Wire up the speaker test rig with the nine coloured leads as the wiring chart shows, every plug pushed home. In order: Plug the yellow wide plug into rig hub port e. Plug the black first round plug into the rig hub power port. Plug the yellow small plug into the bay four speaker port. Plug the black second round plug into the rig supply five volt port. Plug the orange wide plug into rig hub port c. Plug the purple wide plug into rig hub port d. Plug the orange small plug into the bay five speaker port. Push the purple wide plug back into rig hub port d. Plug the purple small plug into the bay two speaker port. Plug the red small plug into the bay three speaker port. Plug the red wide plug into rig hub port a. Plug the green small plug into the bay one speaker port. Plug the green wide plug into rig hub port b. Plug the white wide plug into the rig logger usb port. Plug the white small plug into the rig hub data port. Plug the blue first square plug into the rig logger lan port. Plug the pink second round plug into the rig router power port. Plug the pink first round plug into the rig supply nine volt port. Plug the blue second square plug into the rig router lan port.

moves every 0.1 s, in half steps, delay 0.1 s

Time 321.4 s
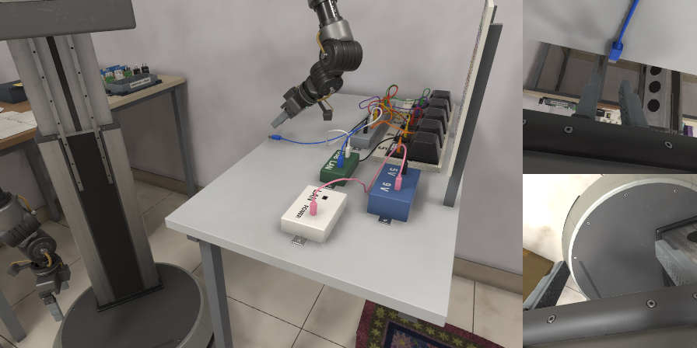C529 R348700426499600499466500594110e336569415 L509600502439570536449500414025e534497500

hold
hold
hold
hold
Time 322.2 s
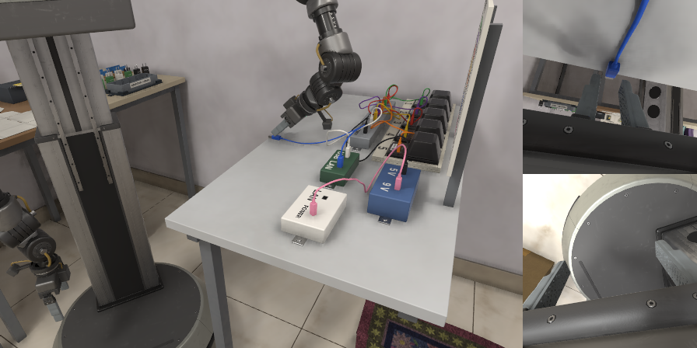C529 R348700426500600499466500594110e336569415 L509606502439571536449500414025e534502497

L502518500
L500508500
hold
L500500500500500498475
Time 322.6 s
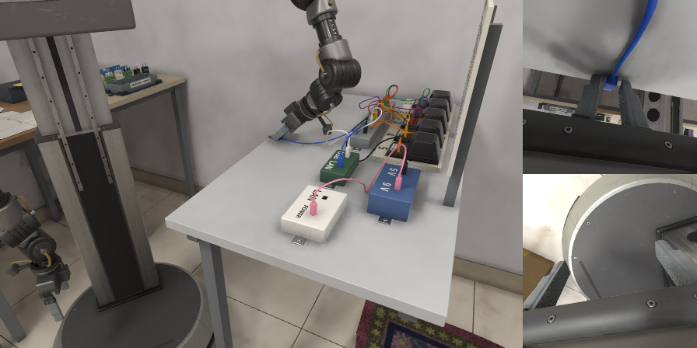C529 R348700426500600499466500594110e336569415 L509609502439571536449499414025e533503497

hold
hold
hold
hold
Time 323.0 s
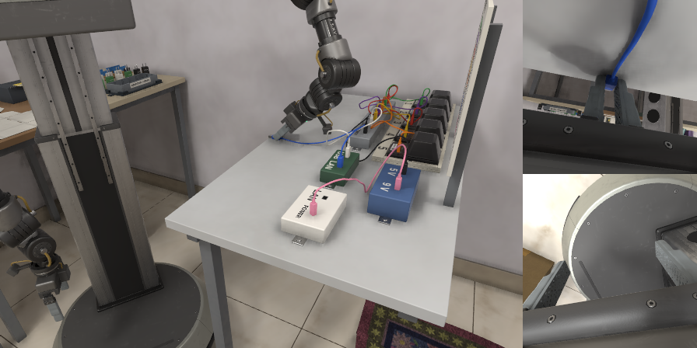C529 R348700426500600499466500594110e336569415 L509609502440571536449500414013e533503497

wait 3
L500470500
L500440498498500496500
L502412488493500486500
L503400474485500475500
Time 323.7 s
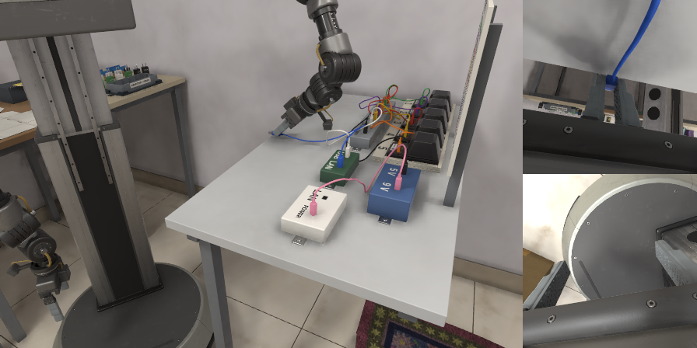C529 R348700426499600499466500594110e336569415 L509601502441573535449500414013e534493502

L506402452479498467500
L507414428475498461500
L509434404474498457500
L512450390472500457500
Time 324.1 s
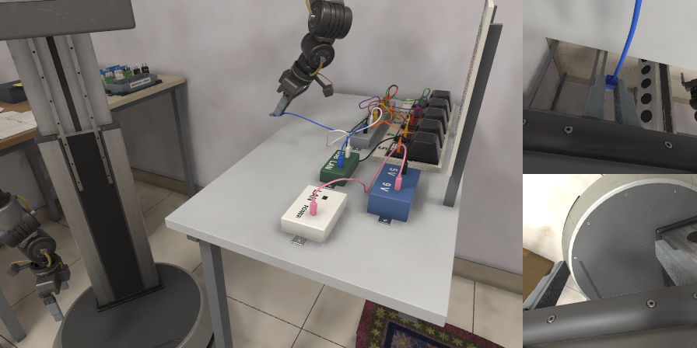C529 R348700426500600499466501594110e336569415 L511585494457587526449501414013e533475510

L512464384473500459500
L512474380475500459500
L510482378475500461500
L512488374475500461500
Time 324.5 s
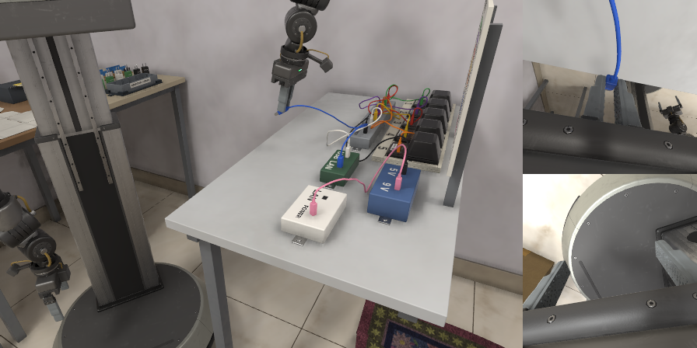C529 R348700426500600499466500594110e336569415 L513577472485598510449501414013e532470511

L512492374477500463500
L514496374477498463500
L514502376477498461500e522594401
L516504379477500461500e514584380
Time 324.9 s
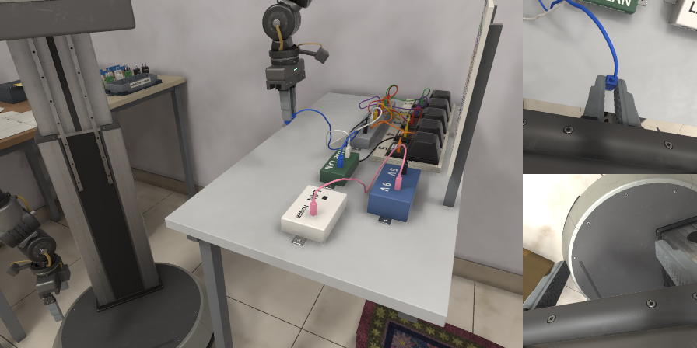C529 R348700426500600499466500594110e336569415 L516575445513599492450500413013e537488496

L516506387479500463500e515554368
Re500500500 L516510398481500465500e511524360
L519516409481500465500e503502350
L523522411479500463500e494498344
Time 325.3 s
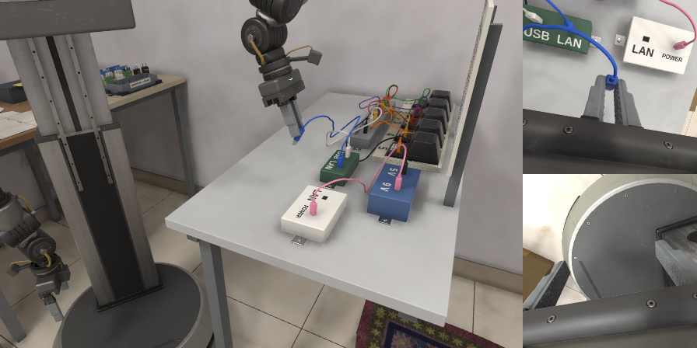C529 R348700426499600499466500594110e336569415 L519577423536591479450499413013e539495470

L527530411477500461500e478494323
Re502500502 L535544423479500461500e468510345
L538554439483500467500e465524403
L533558461489500478500e483512459
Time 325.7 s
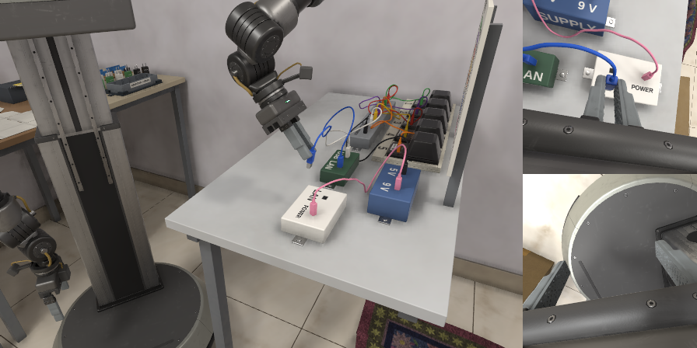C529 R348700426500600499466500594110e336569415 L525583407557575467450500413013e535497442

L527548483e498486488
L516528495e506476498
hold
L498502500
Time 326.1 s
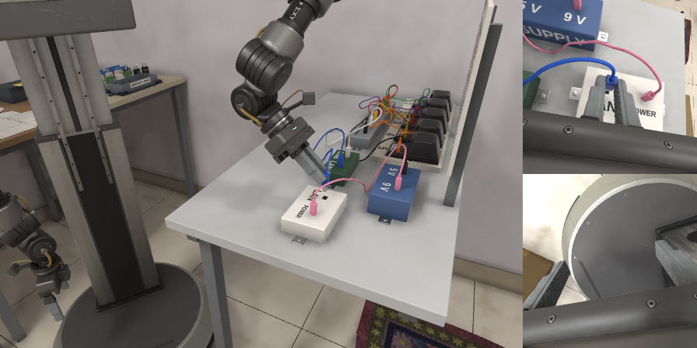C529 R348700426499600499466501594110e336569415 L530591402562570464450500413013e535495440

hold
hold
hold
hold
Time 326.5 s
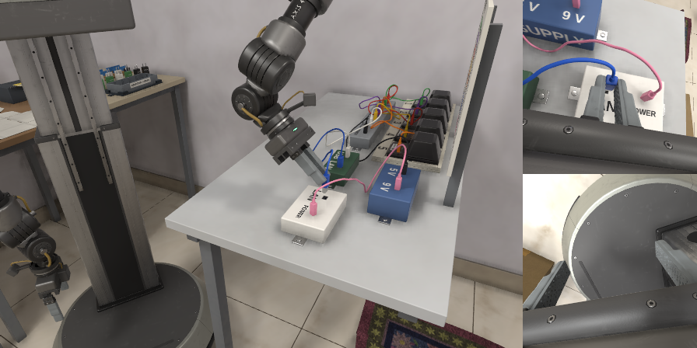C529 R348700426500600499466500594110e336569415 L530591402562570464450500413013e535494440

L500500502
hold
L500500502
hold
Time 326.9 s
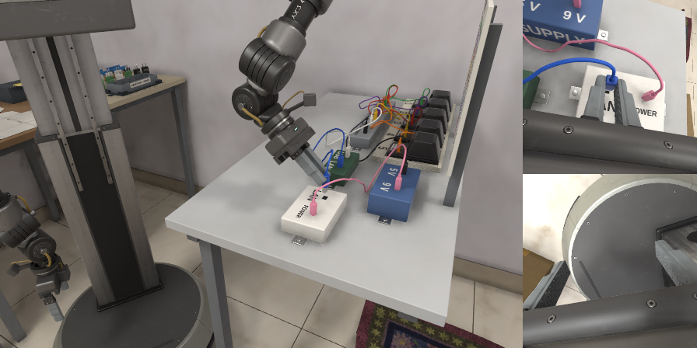C529 R348700426500600499466500594110e336569415 L530591403562570464450500413013e535494440

hold
hold
L500502500
L500506500498498496500
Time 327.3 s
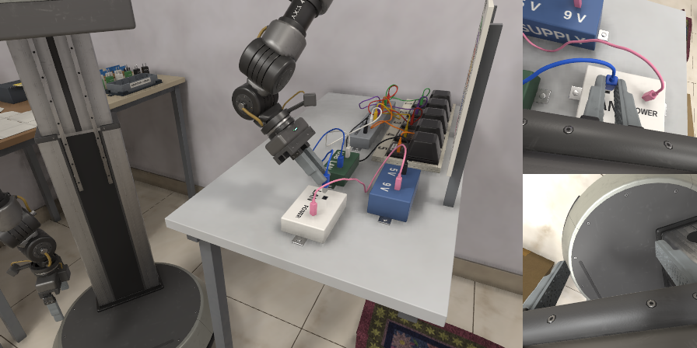C529 R348700426500600499466500594110e336569415 L530591403562570464450500413013e535494440

L500508498
L500510500
L500510498
L500512500
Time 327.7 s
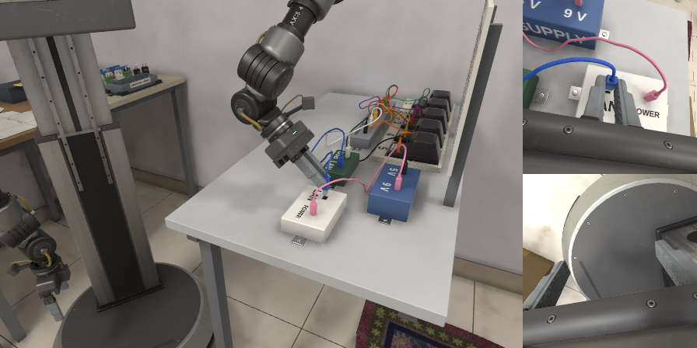C529 R348700426499600499466500594110e336569415 L530593403563569464451500413013e534497440

L500512500e496498490
L500512500e498500496
L500512500e498502498
L500514500e496502492
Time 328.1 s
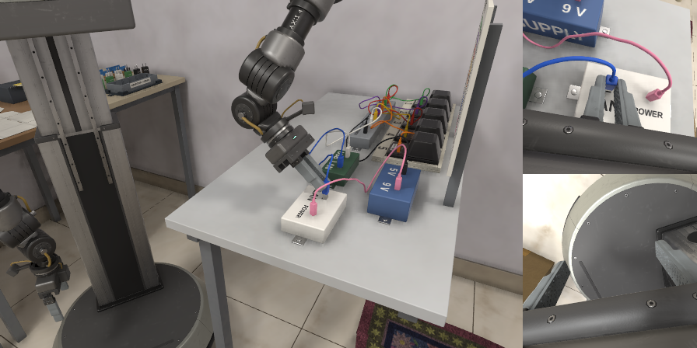C529 R348700426500600499466500594110e337569416 L530596403563569464451500413013e533497438

L500514500e494502488
Re496502494 L500516500e496504492
L500516500e496506494
L500518500e496506496
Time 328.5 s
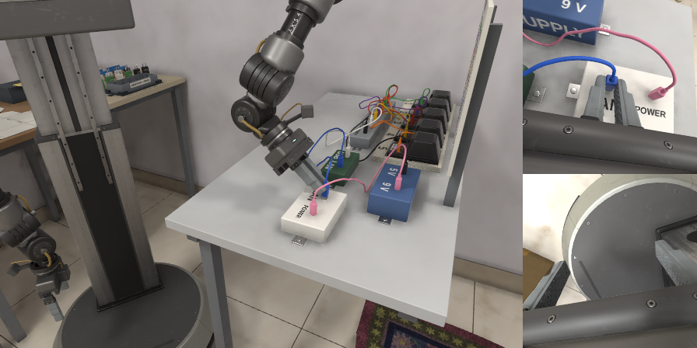C529 R348700426500600499466501594110e336569415 L530597403564568464451500413013e533498437

Re500500500 L500522500e496504492
L500522500e494504490
L502502500500500502500e500496500
Le500494498
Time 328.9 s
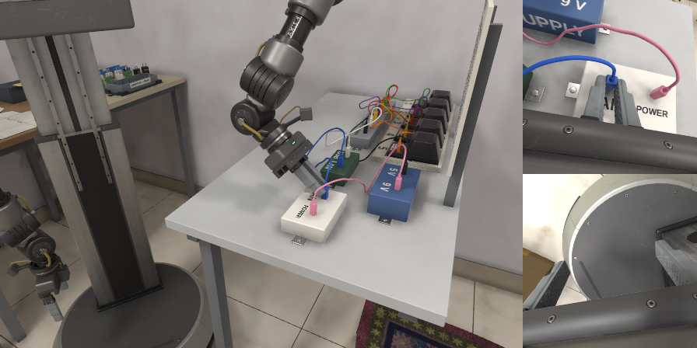C529 R348700427500600499466501594110e337569417 L530598403564567463451500413013e532498437

hold
hold
hold
hold
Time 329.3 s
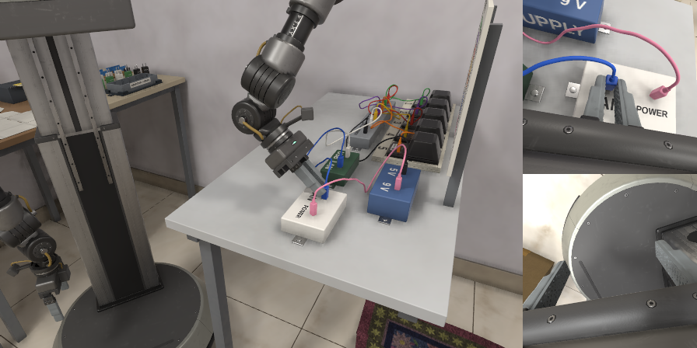C529 R348700426500600499466501594110e337569416 L530598403564568464451499413013e533497437

L500500500
L500498500
hold
hold
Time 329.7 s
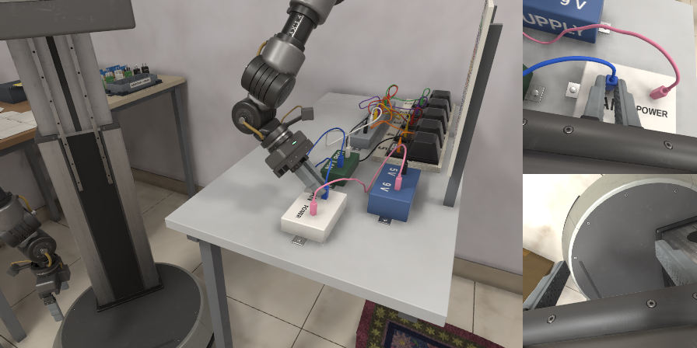C529 R348700426500600499466500594110e337569416 L530598403563568464451500413013e533498437

L500498500500500500510
hold
hold
hold
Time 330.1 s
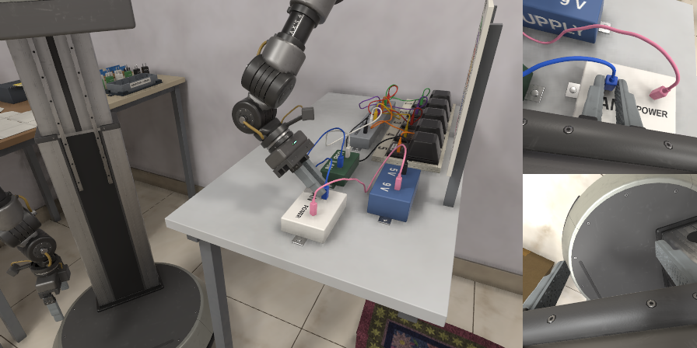C529 R348700426500600499466500594110e337569416 L530598403563568464451500413023e533497437

L498498502
L492484504
L486470505e512518546
L482460509
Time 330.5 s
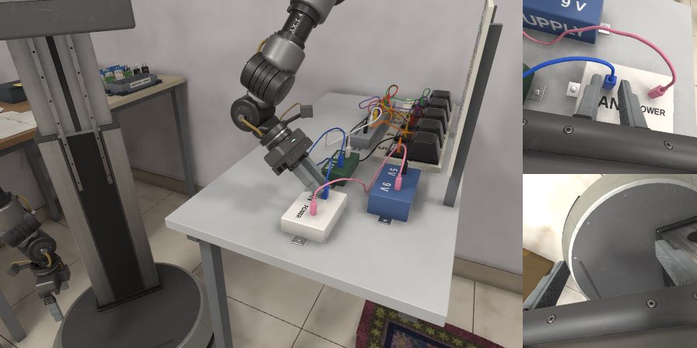C529 R348700426500600499466500594110e337569416 L528595403563569464451500413023e534499442

L480464507500502502500
L486466505500502500500e498562600
L484470499500504500500e488570604
L492470506e480574617
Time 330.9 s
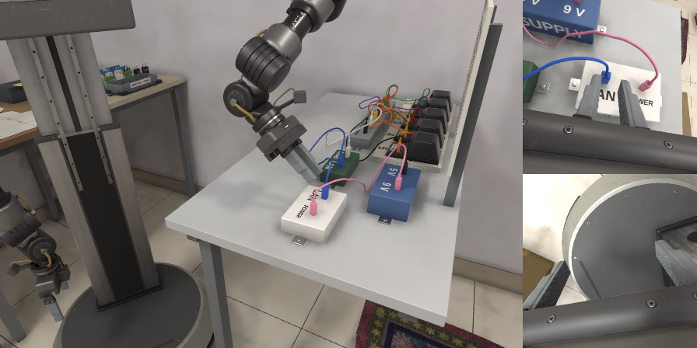C529 R348700426500600499466500594110e337569416 L525589404562569463449499414023e534510461

L490468506e476558605
Re500500500 L490468508498502498500e475546595
L488468506
L486466503500504498500
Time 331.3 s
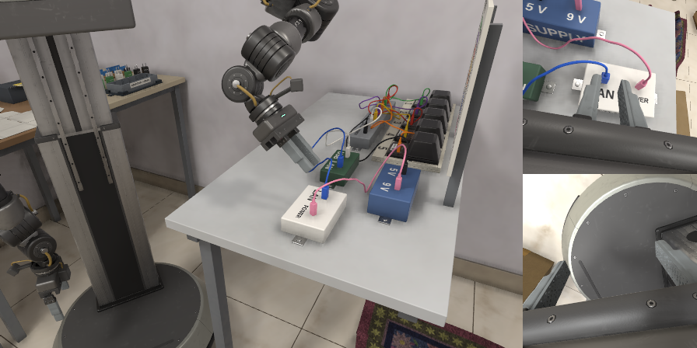C529 R348700426499600499466501594110e337569416 L524583406562569462448500414023e529520480

L474454497500508498500
L458436497498512500500
L442424490498514500500
L425424473498520500500
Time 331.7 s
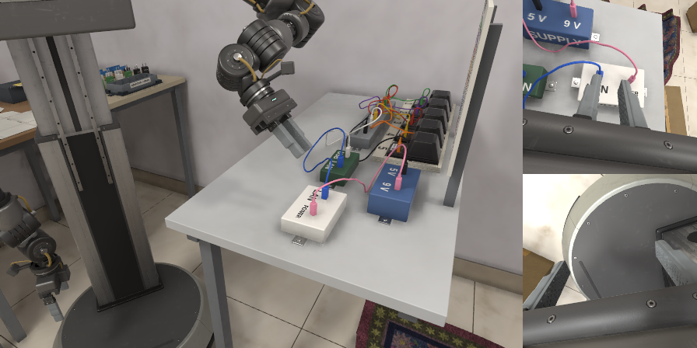C529 R348700426499600499466500594110e337569416 L518575405560569459444500417023e525524491

L410436453500524500540
L402456434498528500540
L397476424498528500540
L399490422498528498540
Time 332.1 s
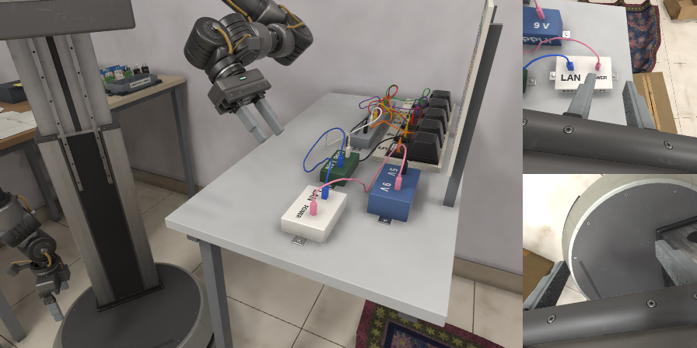C529 R348700426500600499466500594110e337569416 L499563394551569449430500429050e516538484

L399496422500530500540
L403498424500530500540
L408496429500528502540
L426488445500522500527
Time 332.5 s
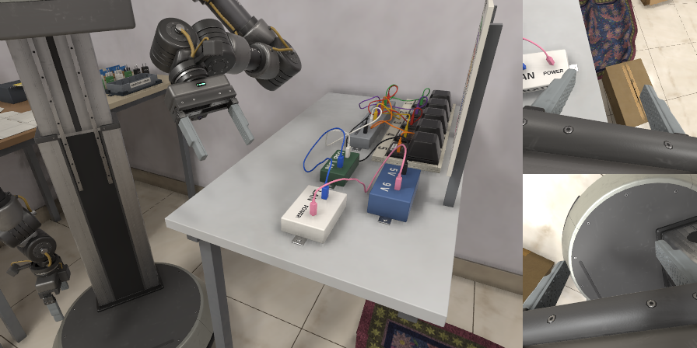C529 R348700426500600499466500594110e337569416 L482563381542569441419500442090e508547471

L445484464500516500500
L469488483
hold
hold
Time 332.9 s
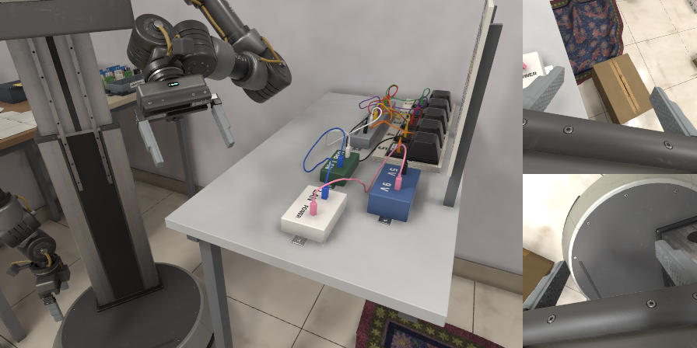C529 R348700426500600499466500594110e337569416 L472561374537569437414500450110e502551461

hold
hold
hold
hold
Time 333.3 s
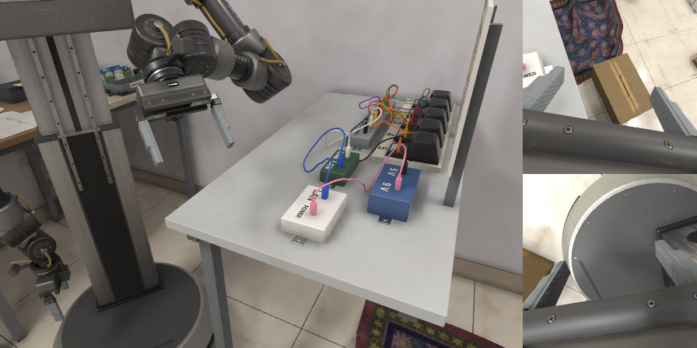C529 R348700426500600499466500594110e337569416 L472561375537569437414500450110e502551461

hold
hold
hold
hold
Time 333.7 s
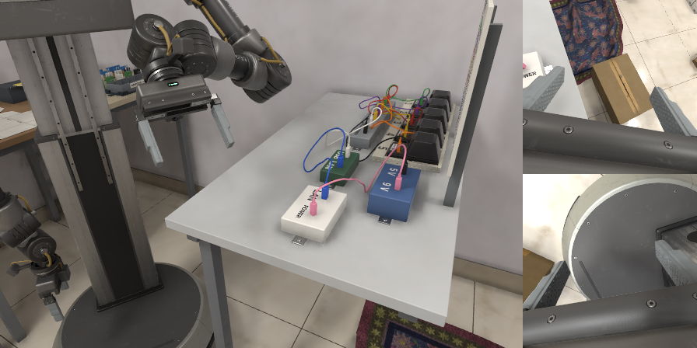C529 R348700426500600499466500594110e337569416 L472561375537569437414500450110e502551461

done
